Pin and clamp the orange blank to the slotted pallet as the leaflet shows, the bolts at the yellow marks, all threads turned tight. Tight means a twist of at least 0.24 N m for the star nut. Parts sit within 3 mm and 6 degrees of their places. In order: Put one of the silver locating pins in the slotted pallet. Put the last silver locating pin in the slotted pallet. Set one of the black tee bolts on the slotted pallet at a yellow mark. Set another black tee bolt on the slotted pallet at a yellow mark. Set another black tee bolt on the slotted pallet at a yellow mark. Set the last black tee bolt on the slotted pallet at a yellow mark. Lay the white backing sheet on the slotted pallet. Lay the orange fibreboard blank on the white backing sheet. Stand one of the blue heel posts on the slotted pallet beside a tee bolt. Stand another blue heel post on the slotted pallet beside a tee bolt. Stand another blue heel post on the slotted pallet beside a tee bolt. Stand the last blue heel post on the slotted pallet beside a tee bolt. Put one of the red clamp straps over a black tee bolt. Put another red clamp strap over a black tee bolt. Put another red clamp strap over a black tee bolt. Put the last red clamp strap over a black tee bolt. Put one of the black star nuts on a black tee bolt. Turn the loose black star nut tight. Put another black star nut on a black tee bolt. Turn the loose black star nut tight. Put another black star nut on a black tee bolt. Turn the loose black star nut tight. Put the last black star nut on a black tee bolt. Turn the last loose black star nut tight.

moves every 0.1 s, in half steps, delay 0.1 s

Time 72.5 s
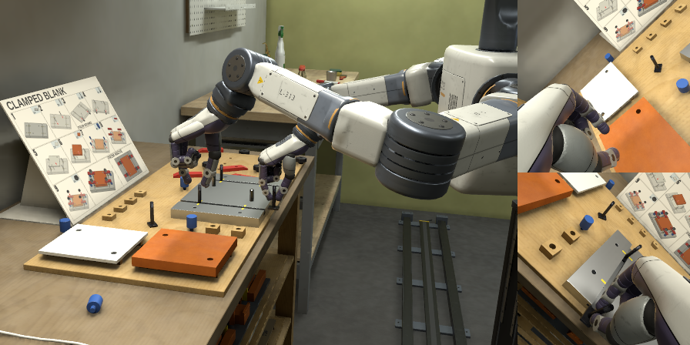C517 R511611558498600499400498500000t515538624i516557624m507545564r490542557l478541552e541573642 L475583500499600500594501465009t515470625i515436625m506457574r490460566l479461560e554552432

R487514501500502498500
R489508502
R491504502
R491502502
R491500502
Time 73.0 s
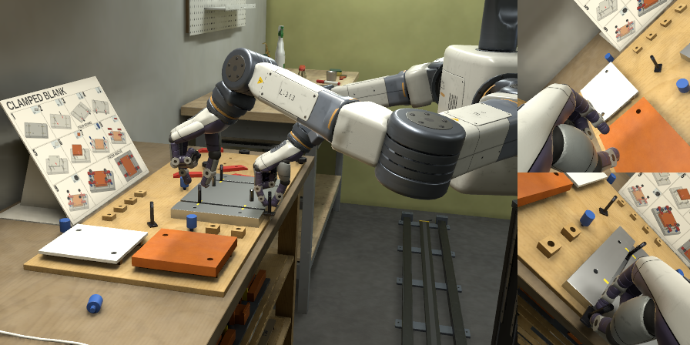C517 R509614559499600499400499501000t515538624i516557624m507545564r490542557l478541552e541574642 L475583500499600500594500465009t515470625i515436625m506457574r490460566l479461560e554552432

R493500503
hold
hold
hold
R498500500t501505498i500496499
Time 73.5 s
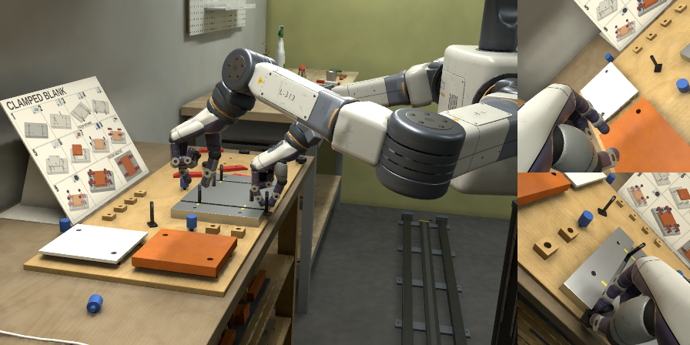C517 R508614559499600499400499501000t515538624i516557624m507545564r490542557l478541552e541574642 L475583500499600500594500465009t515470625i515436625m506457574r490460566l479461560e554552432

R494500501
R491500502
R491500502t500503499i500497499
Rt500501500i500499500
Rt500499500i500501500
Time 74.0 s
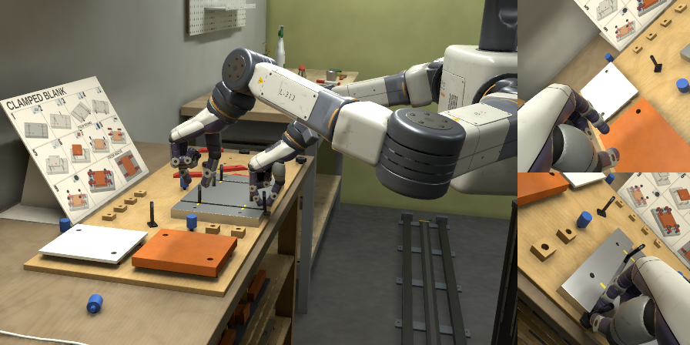C517 R506614559499600499400499501000t515537624i516557625m507545564r490542557l478541552e542573642 L475583500499600500594501465009t515470625i515436625m506457574r490460566l479461560e554552432

Rt500497500i500504500
hold
Ri500502500
Ri500499500
R500500500t500497500i499500500m500501503r500498503l500499502
Ri499502501m500501504r500497504l501498505
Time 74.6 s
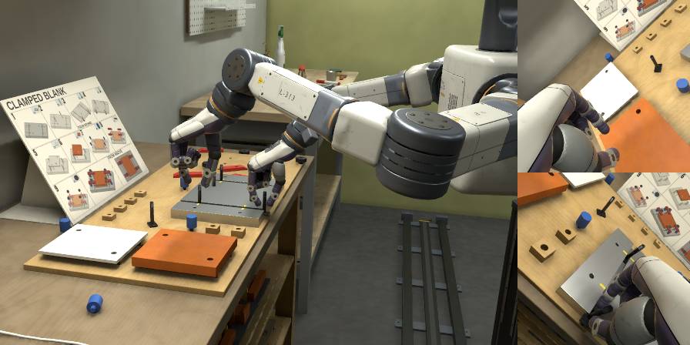C517 R506614560499600499400499501003t515534624i516560625m507545564r490542558l478541553e542573642 L475583500499600500594500465009t515470625i515436625m506457574r490460566l479461560e554552432

Rt500497501m500500505r500497504
Rm499498507r500500505l500500503
Rl500500502
R498502500r500501503l500500502
R493504496m500500502r500500502
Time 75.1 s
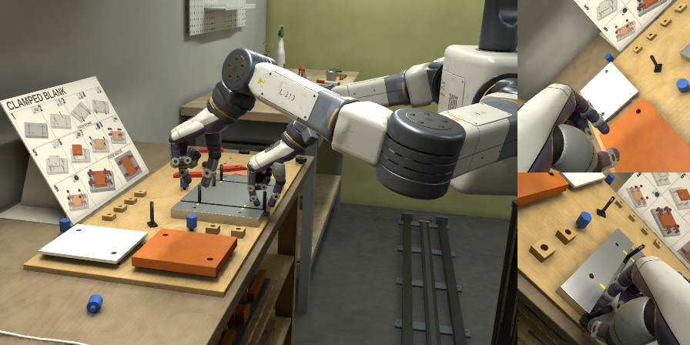C517 R506614559499600499400499502007t515531625i515562626m506543573r490540565l479540559e542574642 L475583500499600500594500465009t515470625i515436625m506457574r490460566l479461560e554552432

R484506496
R477504501
R466500507
R453498510
R450500511e498488502
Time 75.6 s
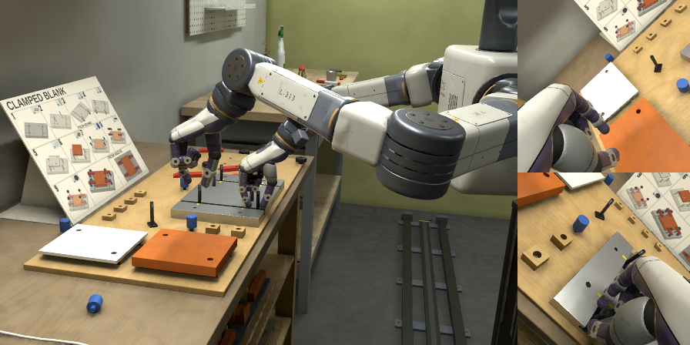C517 R499615560499600499400499501007t515531625i515562626m506543574r490540566l479540559e541573642 L475583500499600500594501465009t515470625i515436625m506457574r490460566l479461560e554552432

R459500509
R478494505
R496486501500500500500
R504468499
R504446499
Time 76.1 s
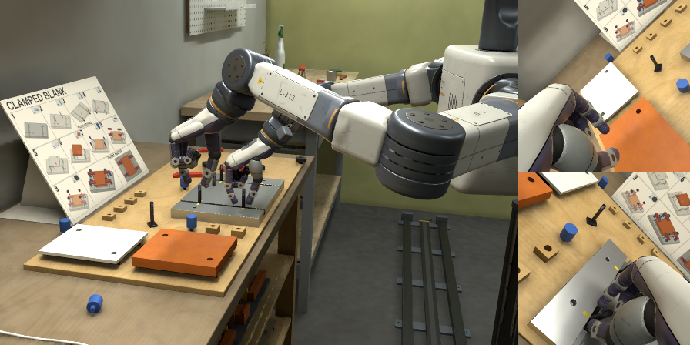C517 R494612561499600499400499501007t515531625i515562626m506543574r490540566l479540559e541571642 L475583500499600500594500465009t515470625i515436625m506457574r490460566l479461560e554552432

R507440497
R511454498
R511476496
R504490499
hold
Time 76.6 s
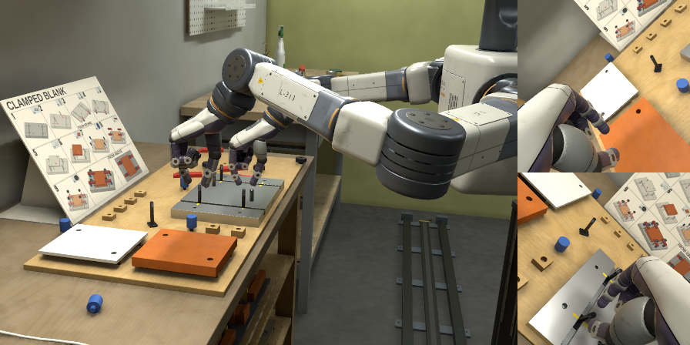C517 R496602561499600499400499501007t515531625i515562626m506543574r490540566l479540559e539567642 L475583500499600500594500465009t515470625i515436625m506457574r490460566l479461560e554552432

R500500500
hold
R502500502 Lt500501500
R502496509
R504492519500498500500 L500500502
R506488544500496500500e520486546 L494502509500504500500
R510486572500492500500 L487506522500508500500
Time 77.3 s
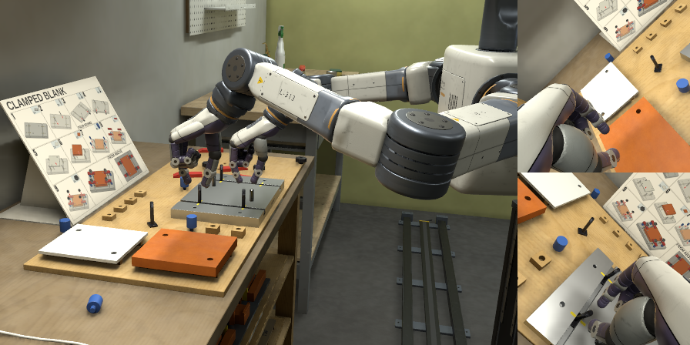C517 R496601564499600499400499501007t515531625i515562626m506543574r490540566l479540559e541565646 L475584500499600500594501465009t515471625i515436625m506457574r490460566l479461560e554552433

R512482599500490500500 L471514545502514500500
R517482615500490498500 L456518566502520502500
R518480621500490498500 L444526586502526502500
R518480621500490500500 L435530598502532502500e438514584
R516480619500488500500 L429532603501534504500e439514595
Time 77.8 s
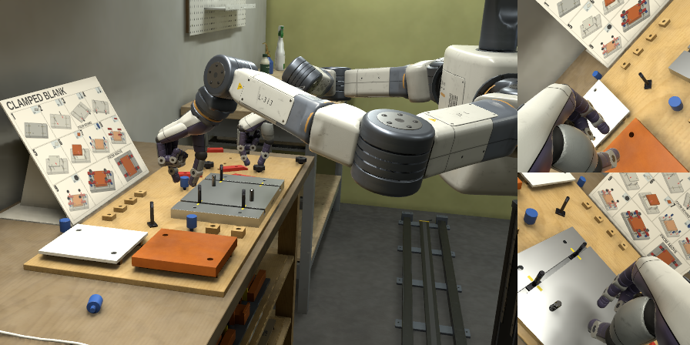C517 R500596590499600500400499492007t515531625i515562626m506543574r490540566l479540559e560562670 L465588515499600501586502449010t515471625i515436625m506457574r490460566l479461560e542555447

R516482619500488500500 L429532603503534505500e444516604
R518480619500488498500 L435530598503532505500e451516608
R518480621500490498500 L441528587503528505500
R516480619500490500500 L457530564501520504500
R519482617500490500500 L472536541500514502500
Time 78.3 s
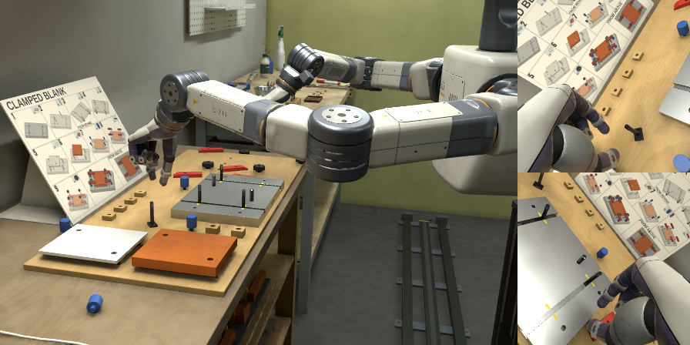C517 R505592620500600500402500482007t515531625i515562626m506543574r490540566l479540559e587556686 L449596540497600504569505428010t515471625i515436625m506457574r490460566l479461560e531558473

R519480617500488500500 L488536518
R518480619500488500500 L495532505
R517480617500490500500 L498518498
R517480615500490498500
R514482608500490498500
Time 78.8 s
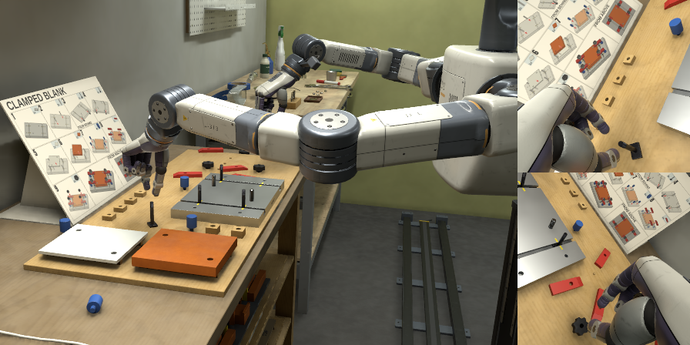C517 R510587650500600500404500473007t515531625i515562626m506543574r490540566l479540559e609551691 L447603543496600504566505425010t515471625i515436625m506457574r490460566l479461560e530561477

R513486595500490500500
R509490568
R507492543502496500500
R504496519
hold
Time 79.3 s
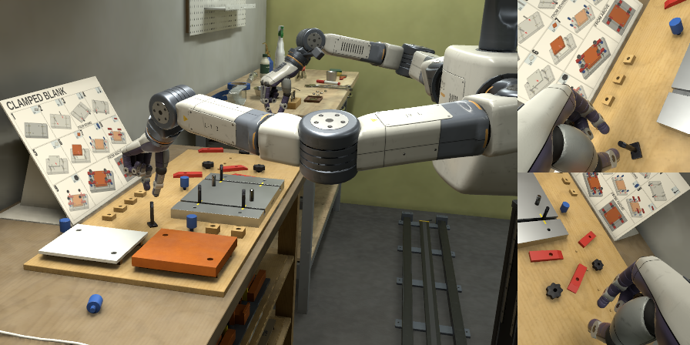C517 R513583668500600500406500467007t515531625i515562626m506543574r490540566l479540559e615549691 L447603543496600504566505425010t515471625i515436625m506457574r490460566l479461560e530561477

hold
hold
L500508500
L500518502
L500534502
L500544502
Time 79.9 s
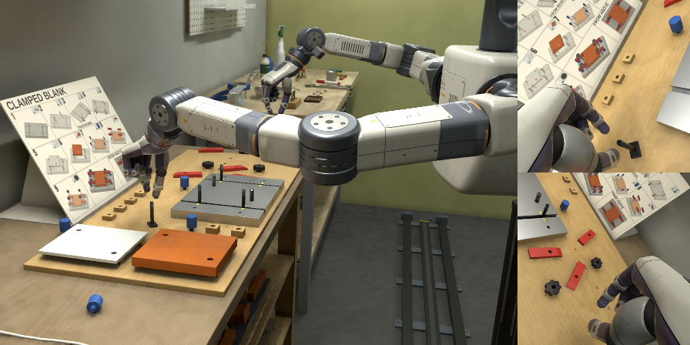C517 R513583668500600500406500467007t515531625i515562626m506543574r490540566l479540559e615549691 L447606543496600504566505425010t515471625i515436625m506457574r490460566l479461560e531563477

L500548502
L499544504
L497534503
L498524502
L500514500
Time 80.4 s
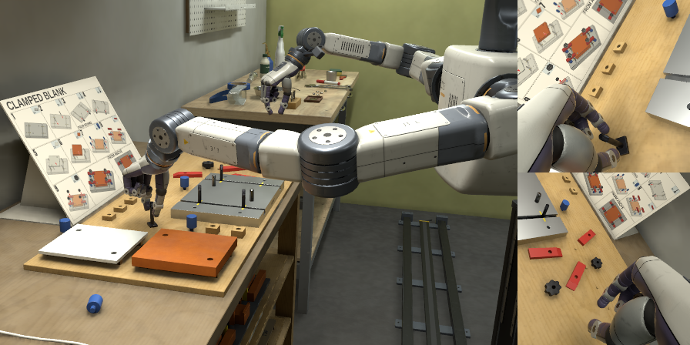C517 R513583668500600500406500467007t515531625i515562626m506543574r490540566l479540559e615549691 L446616544497600504566505425010t515471625i515436625m506457574r490460566l479461560e531568479

hold
hold
hold
Lt500494500i500504500
hold
Li500504500
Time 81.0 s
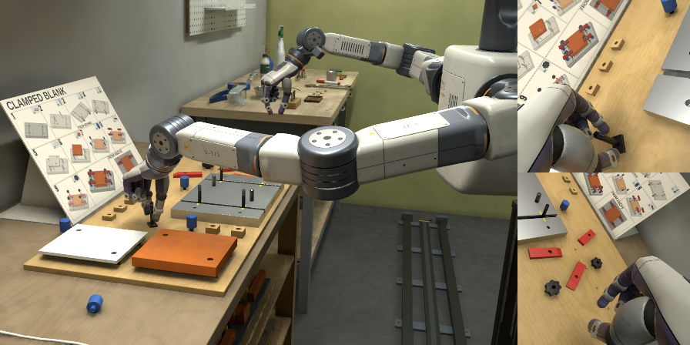C517 R513583668500600500406500467007t515531625i515562626m506543574r490540566l479540559e615549691 L446617544496600504566505425006t515468625i515437625m506457574r490460566l479461560e531569479

Lt500499500i500501500
Lt501495499i501505499m500500499r500500499l500499499
Lt500499500i500503500m500499500r500501500l501500500
Lt501496499i501503499m500500499r500500499
Lt501494498i501505498m500500497r500500497l500500498
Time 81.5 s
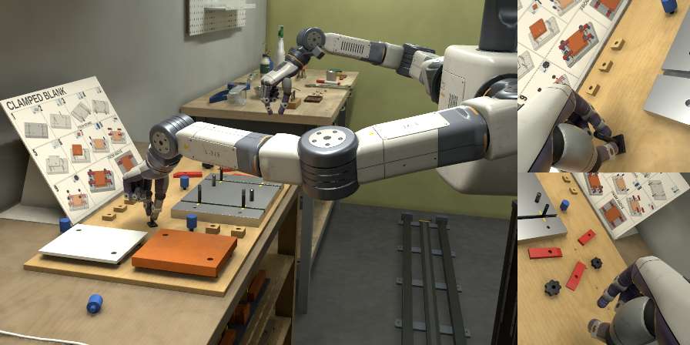C517 R513583668500600500406500467007t515531625i515562626m506543574r490540566l479540559e615549691 L446617544496600504566505425000t515464624i516442625m506456574r490460566l479461559e531569479

Ll500500497
Lt500494498m500500497r500500497
Lm500500497r500500497l501499497
Li500505499m500500497
Lm500500497r500500497l501499498
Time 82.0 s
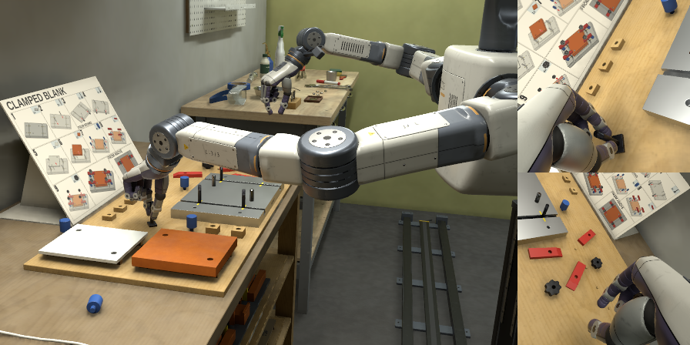C517 R513583668500600500406500467007t515531625i515562626m506543574r490540566l479540559e615549691 L446617544496600504566505425000t515462624i516443624m506456569r490460561l479460555e531569479

Lm500500497r500499497l500500498
hold
L500498500t501495499m500500497l500499498
L500486500
L500470500r499499499l500499499
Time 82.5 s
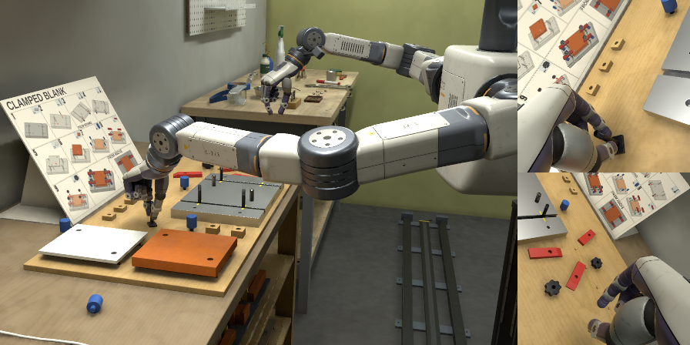C517 R513583668500600500406500467007t515531625i515562626m506543574r490540566l479540559e615549691 L446616544497600504566505425000t515462624i516443625m506456565r490459558l479459552e531568479

L500442500e495468493
R500500500 L502420500e494454492
L512418509502496500500e498458483
L528432521502490500500e501466476
L551462538500482500500
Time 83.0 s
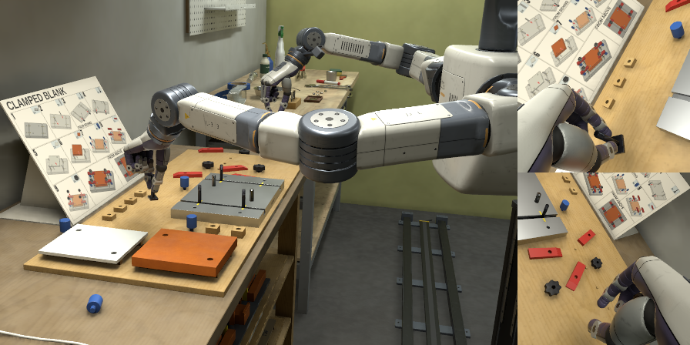C517 R513584668500600500406500467007t515531625i515562626m506543574r490540566l479540559e614549691 L449599546496600504568506427000t515462624i516443625m506456565r490458557l478459552e531560475

L573482558500474500500
L592498572500468498500
L603498581502464498500
L606500584502460498500
L608502584502460500500
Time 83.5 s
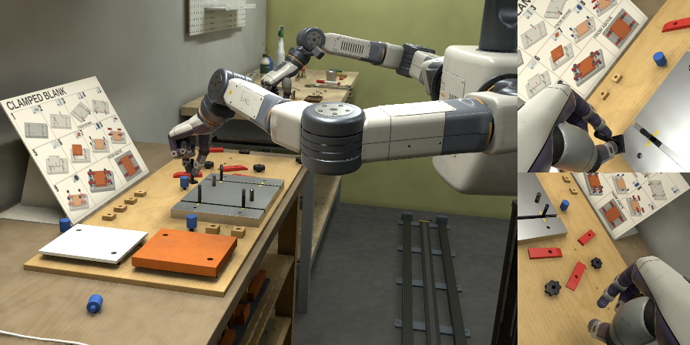C517 R513583668500600500406500467007t515531625i515562626m506543574r490540566l479540559e614549691 L471597563495600504586506449000t515462624i516443625m506456565r490458557l478459552e531556473

L608502584500460500500e486486562
Re500500500 L606500584500462498500
L606500584500462498500
L606500584502462500500
L608504584500460500500
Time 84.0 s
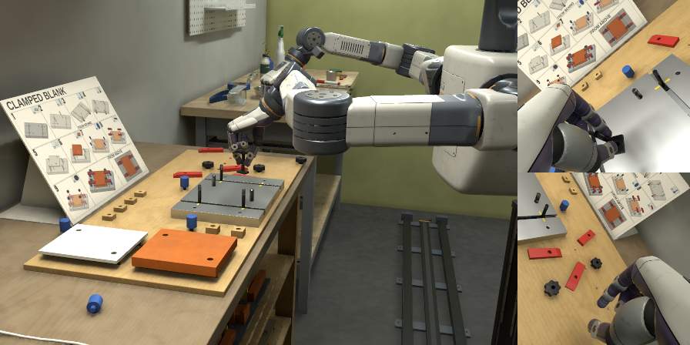C517 R513583668500600500406500467007t515531625i515562626m506543574r490540566l479540559e614549691 L499597584493600503598507480000t515462624i516443625m506456565r490458557l478459552e528554493

Re500500500 L604502583500462498500e510482625
L590508572500466498500e516476612
L574516556500474500500
L549540536500482500500
L524558520500490498500
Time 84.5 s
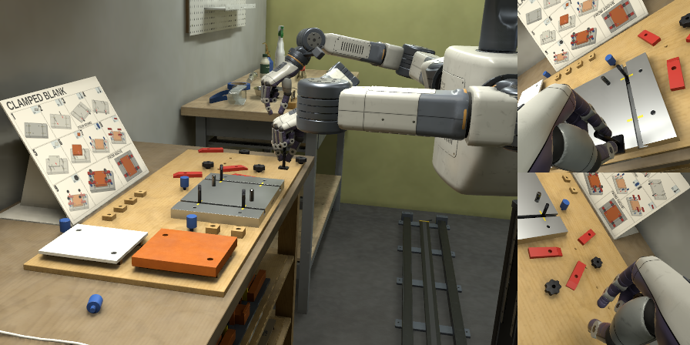C517 R513584669500600500406500467007t515531625i515562626m506543574r490540566l479540559e614549691 L520601600492600502599508506000t515462624i516443625m506456565r490458557l478459552e532553519

L508558508e507544514
L502542502e504536501
hold
L500506498
hold
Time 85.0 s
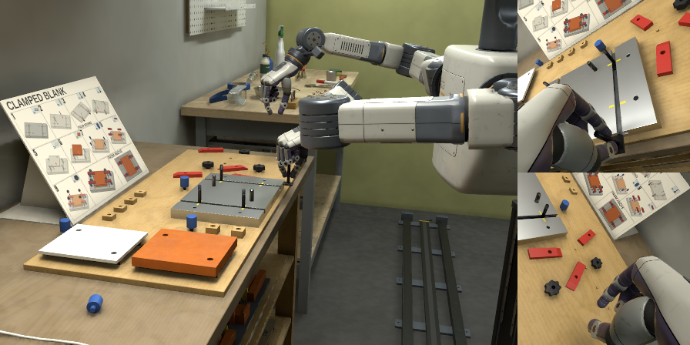C517 R513583668500600500406500467007t515531625i515562626m506543574r490540566l479540559e614549691 L521610601493600502599507508000t515462624i516443625m506456565r490458557l478459552e533560520

hold
hold
L498510502
L494520501500500498500
L492522500
L487514501500500498500
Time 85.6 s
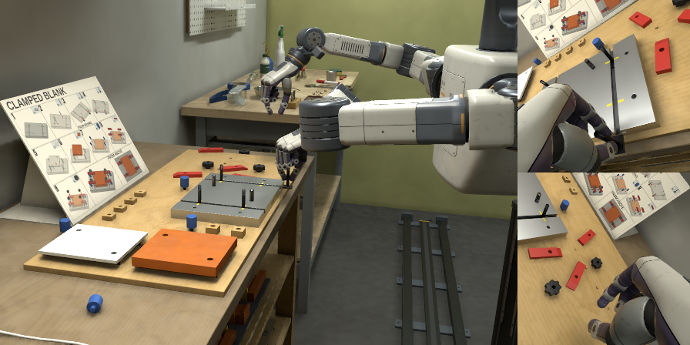C517 R513583668500600500406500467007t515531625i515562626m506543574r490540566l479540559e614549691 L520613601494600502599506508000t515462624i516443625m506456565r490458557l478459552e533562520

L489508502
L491504502
L491502502
L491500502
hold
